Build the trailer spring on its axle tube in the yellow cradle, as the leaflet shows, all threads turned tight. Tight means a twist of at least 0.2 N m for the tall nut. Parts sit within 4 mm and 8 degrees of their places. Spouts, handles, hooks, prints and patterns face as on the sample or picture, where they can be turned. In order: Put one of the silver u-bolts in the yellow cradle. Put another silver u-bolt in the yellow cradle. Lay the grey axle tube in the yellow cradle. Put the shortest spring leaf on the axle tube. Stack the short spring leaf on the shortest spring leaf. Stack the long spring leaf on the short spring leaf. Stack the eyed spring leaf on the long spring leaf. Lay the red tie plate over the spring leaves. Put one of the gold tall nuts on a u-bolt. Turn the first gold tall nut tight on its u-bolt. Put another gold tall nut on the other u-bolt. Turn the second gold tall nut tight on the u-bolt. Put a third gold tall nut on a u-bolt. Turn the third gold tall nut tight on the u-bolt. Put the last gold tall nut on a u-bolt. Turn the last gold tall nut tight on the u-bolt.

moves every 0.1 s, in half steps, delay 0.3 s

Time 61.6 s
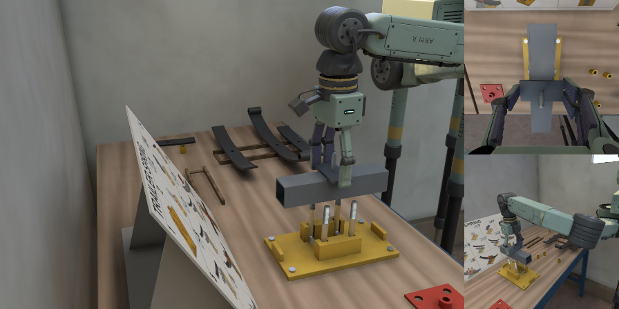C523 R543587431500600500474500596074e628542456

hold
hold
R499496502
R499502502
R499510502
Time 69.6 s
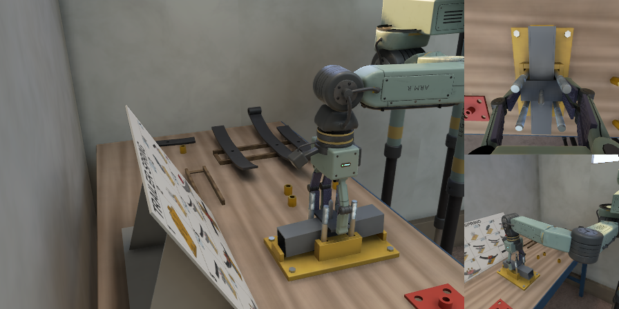C523 R543611431500600499472501596074e631553454

R504514502500500504500
R498500499500500500500
R500500500
hold
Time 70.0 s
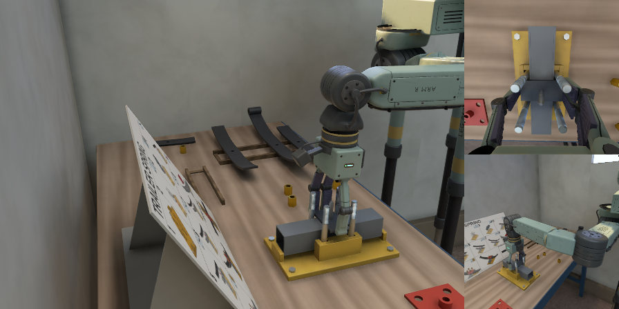C523 R543611431495600497473501596074e634555455

hold
hold
hold
R500498500500500500513
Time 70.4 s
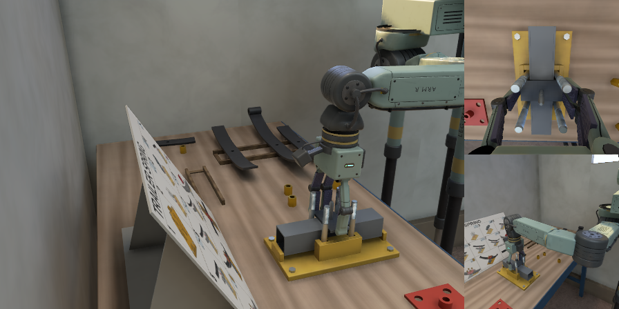C523 R543611431494600497473501596074e634554455

R502498501
hold
hold
hold
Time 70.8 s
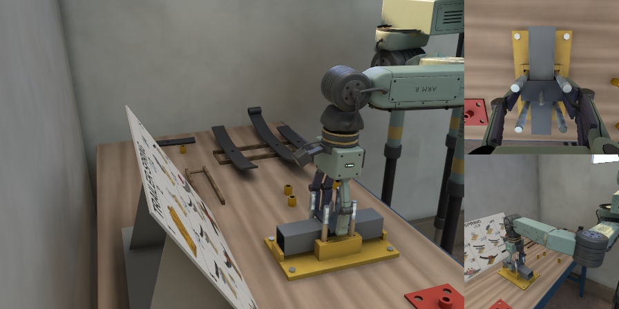C523 R543611431494600497473501596076e634554455

hold
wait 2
R500486500
R500470500
R500442500
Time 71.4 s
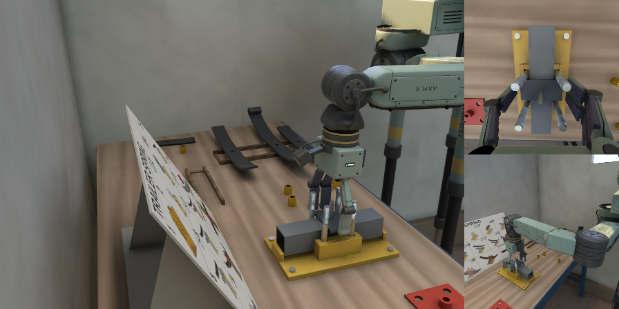C523 R543611431495600497473501596087e634554455

R498422505
R476426538
R454452572
R437476595502502501500
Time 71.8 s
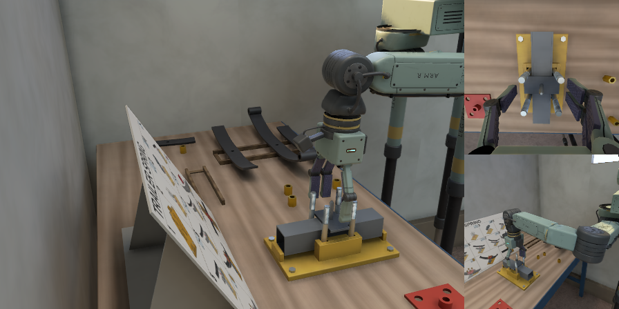C523 R543602431494600497473501596087e634551455

R431492603502502501471
R432502605501502498500
R429506608501502498500
R429508608503502499500
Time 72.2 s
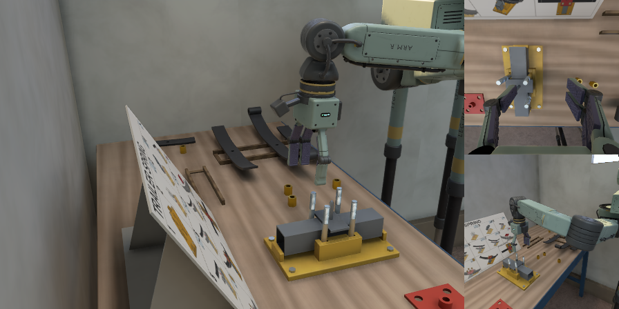C523 R533592447494600498474501597087e628544455

R433508604503502499500
R432510607
R432510607502504501500
R432512605
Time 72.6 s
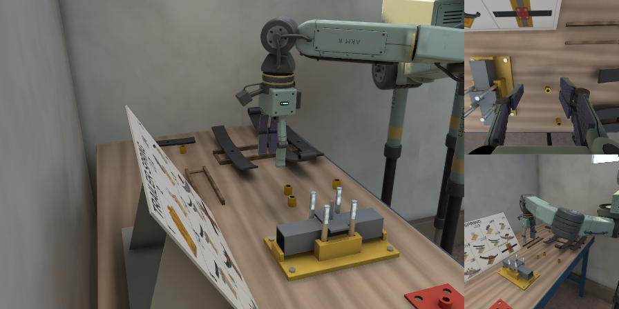C523 R518593471496600498475501597061e611540454

R431512605500502500500
R431512605500502500500e394504531
R433514604503504499500e398508537
R433514604e401506545
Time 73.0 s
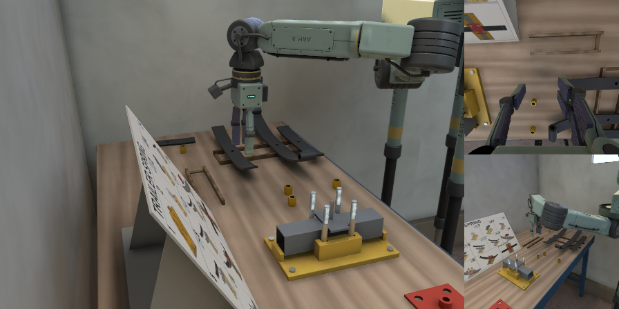C523 R503596494496600498477501597058e591538457

R430514606
R431516603500502500500
R431516605
R431516605502502501500
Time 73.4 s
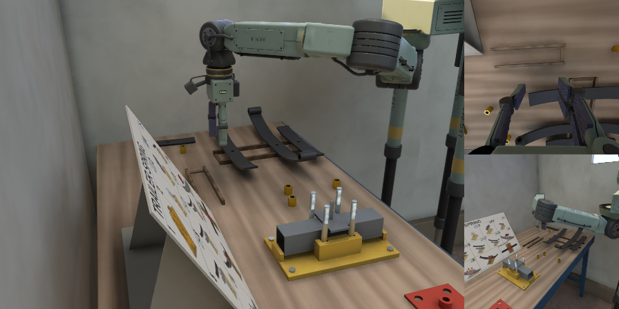C523 R488599517497600499479500598058e567538466

R430518606502504501500
R431520603
R430520606502502501500
R431520603502502501500
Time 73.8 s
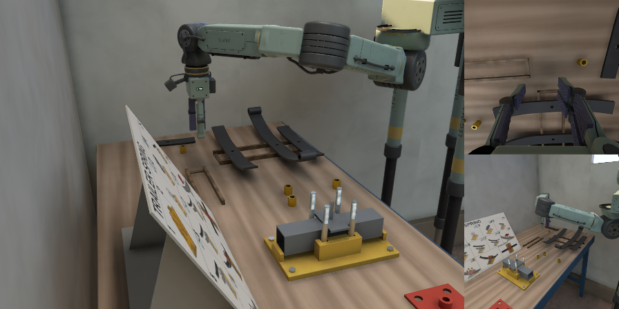C523 R473602540499600499480500598058e546540481

R433522599
R437524596499504502500
R441522585
R454518567
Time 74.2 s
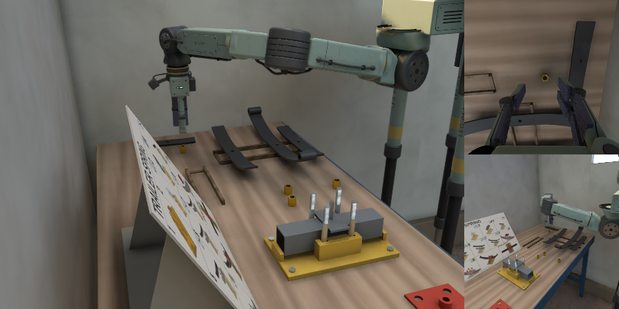C523 R458607563500600500482500598058e530545502

R467514544502500501500
R479510523
R489506510
hold
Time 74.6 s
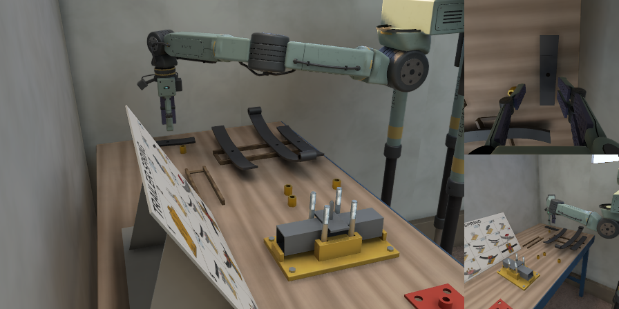C523 R447611580500600500483500599058e521550526

R498500499
hold
hold
R498510499500502500500
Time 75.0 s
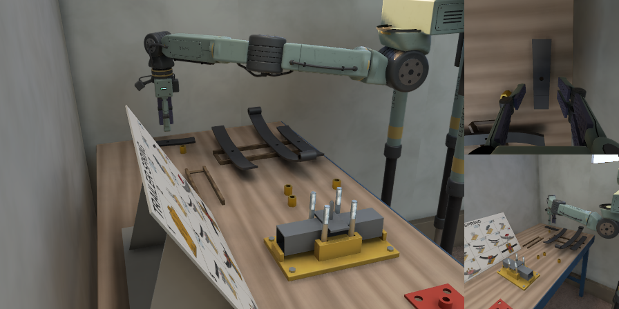C523 R445612583500600500483500599058e520552531

R498522499
R498538499
R498550499
R498548499
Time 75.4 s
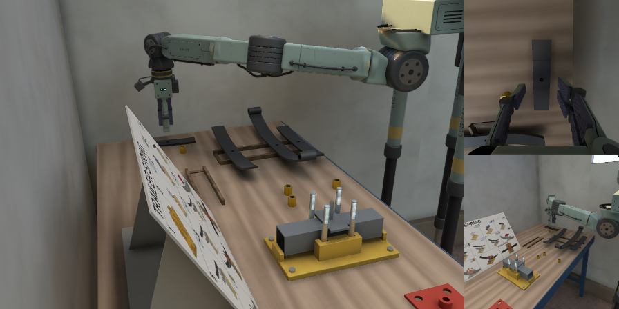C523 R445614582500600500484500599058e520552531

R500538500
R500522500
R500510500
hold
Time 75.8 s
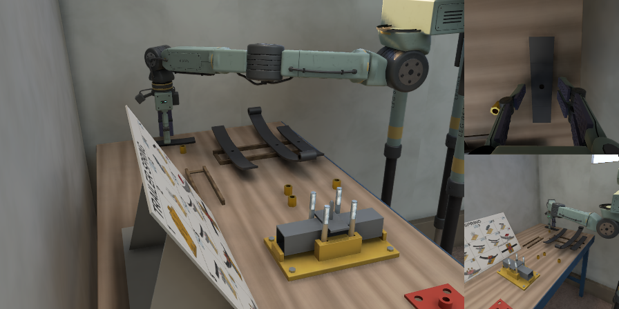C523 R445624582500600500484500599058e520557531

hold
hold
R500500500500500500472
hold
hold
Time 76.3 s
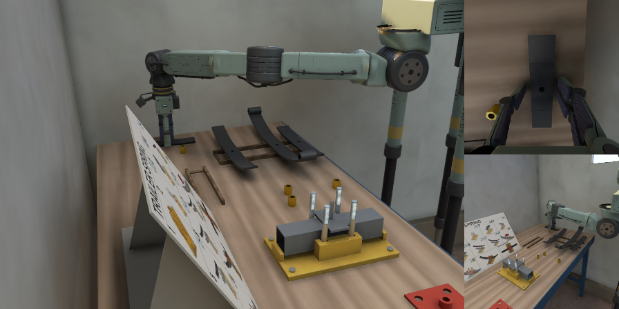C523 R445626582500600500484500599058e520559531

hold
hold
hold
hold
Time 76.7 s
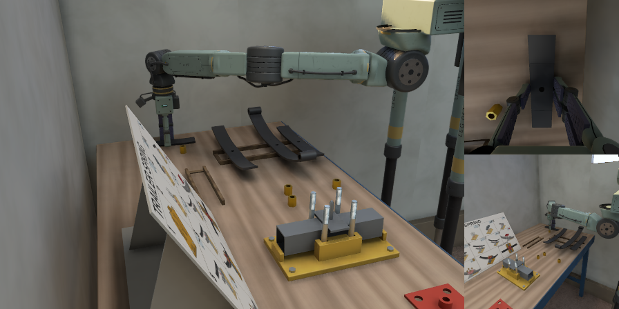C523 R445626582500600500484500599041e520559531

hold
hold
hold
hold
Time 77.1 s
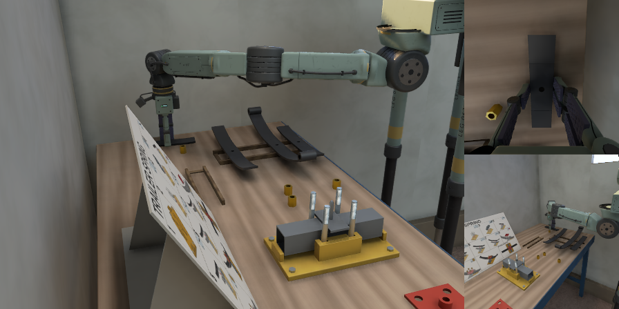C523 R445626582500600500484500599041e520559531

hold
R500486500
R501470498
R509442484500502500500
R521420468500506500500
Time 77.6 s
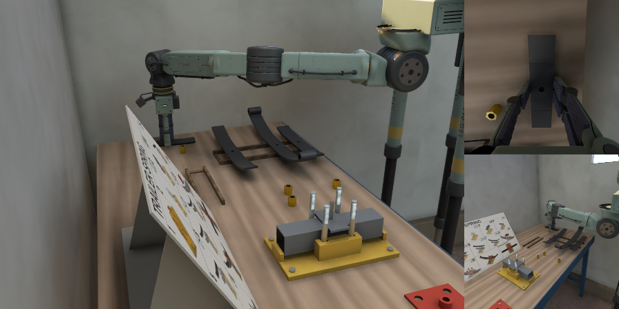C523 R445626582500600500484500599041e520559531

R537418442500512500500
R553428421500516500500
R560440406498522499500
R564448402499528497500
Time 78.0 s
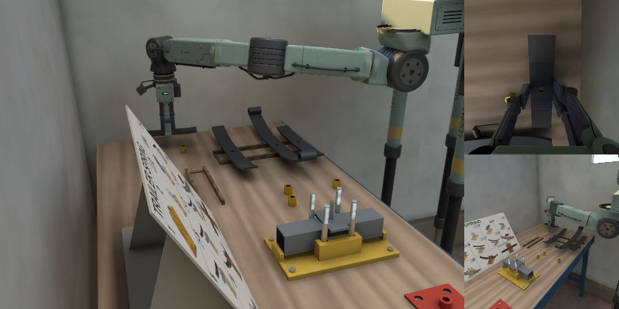C523 R448613578499600500488500599041e521553526

R567458401501530498500
R569466397501530498500
R569470397499530497500
R566474398499528497500
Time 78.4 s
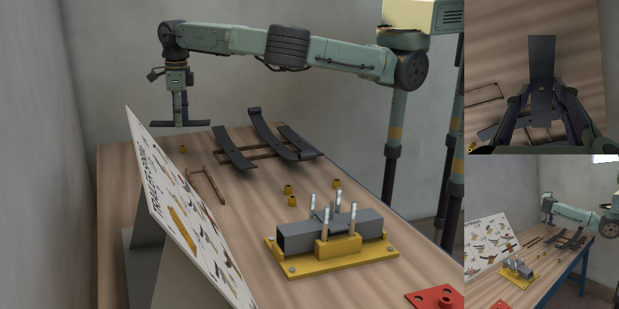C523 R461601558499600500505500600041e530543503

R567476396499528497500e577498417
R568478395499530497500
R567482396498530499500
R569484395500530500500
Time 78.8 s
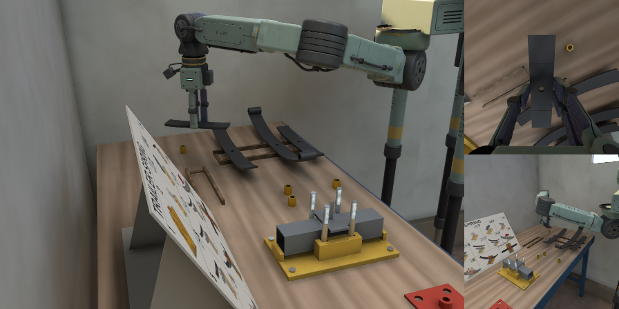C523 R475595535499600500527500596041e545539483

R570484394501530498500
R568486393499530497500
R568490393499530497500
R569490397498528499500
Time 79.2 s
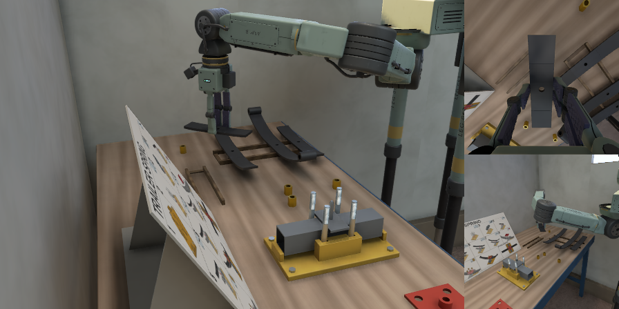C523 R490592513499600500548500588041e564540467

R569492395500528500500
R568494395500530500500
R568496395499530497500e592500487
R568496395499528497500e590490495
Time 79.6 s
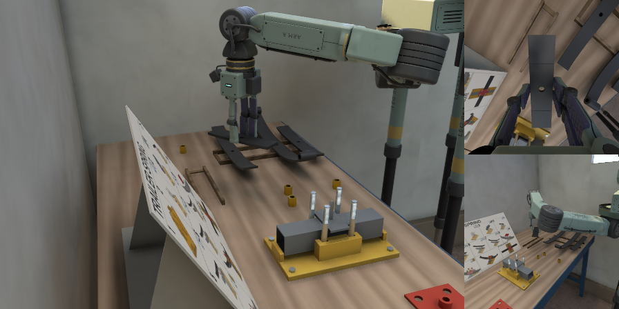C523 R505590490499600500566501575041e585542457

R568498395498528499500e585502497
R568500393500530500500e579516496
R567504396500530500500e572508502
R565506400498528499500e564490509
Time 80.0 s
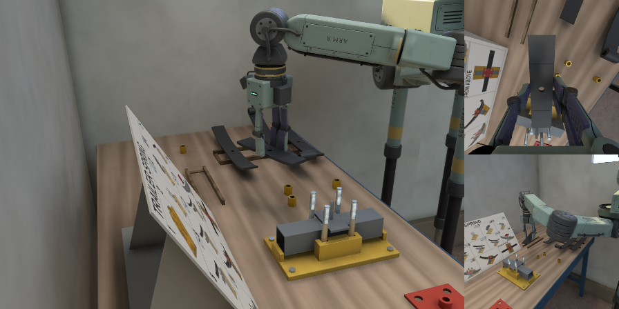C523 R519589468500600500581500559041e605544453

R563508405498526499500e555494510
R556508416498524499500
R543508434498518499500
R530508452498514499500
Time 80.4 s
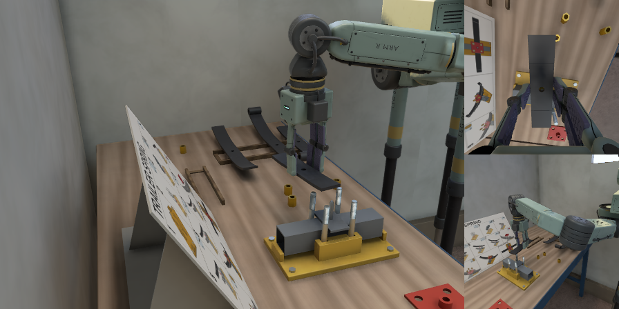C523 R534591445500600501592500540041e622545454

R517504473
R508502488500504500500
R503498497
hold
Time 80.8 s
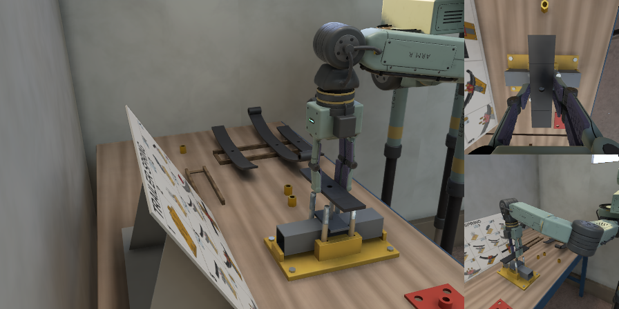C523 R543593432500600500596500528041e629547455

hold
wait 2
R501500503
R503504503
R504506502
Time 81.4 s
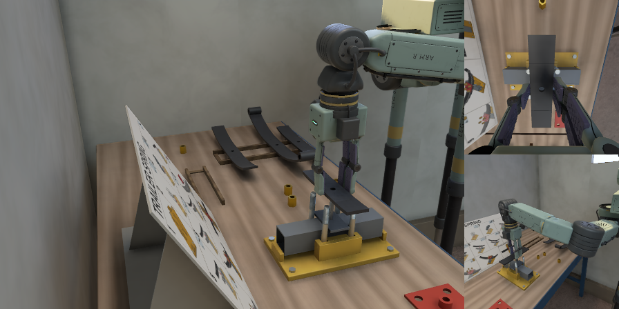C523 R543593431500600501596500527041e630548455

R502508501
R500508500
R500508500
R500508500
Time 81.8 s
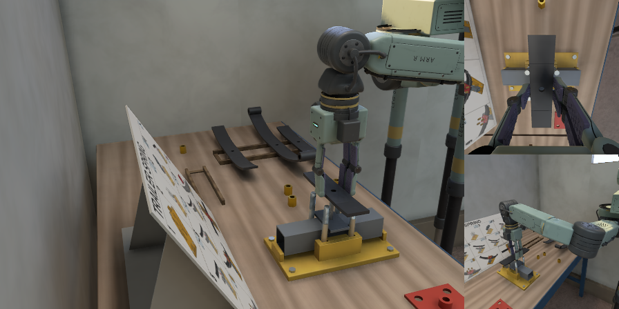C523 R544595431500600500596500527041e630548455

R498508499
R496508500
R496508500
R498506499
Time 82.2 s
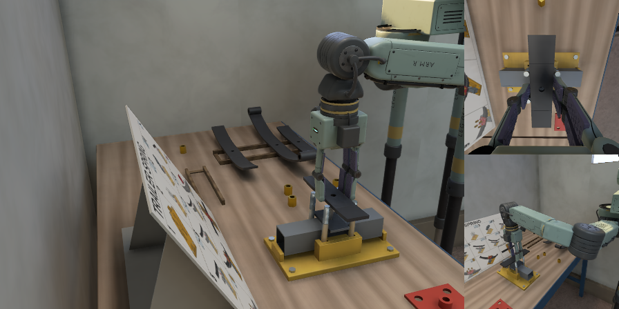C523 R544597431500600501596500527041e630549455

R500508500
R500508500
R502508501
R500508500
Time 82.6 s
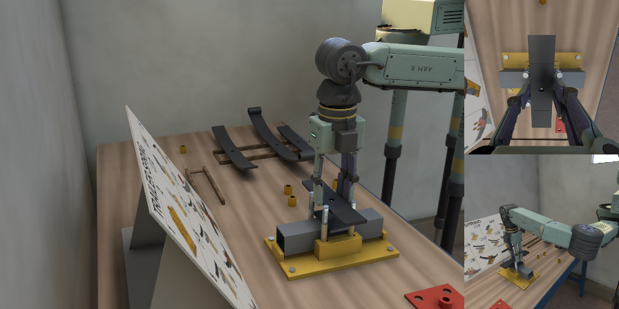C523 R543599431500600500596500527041e630550454

R500508500
R500506500
R500506500
R500508500
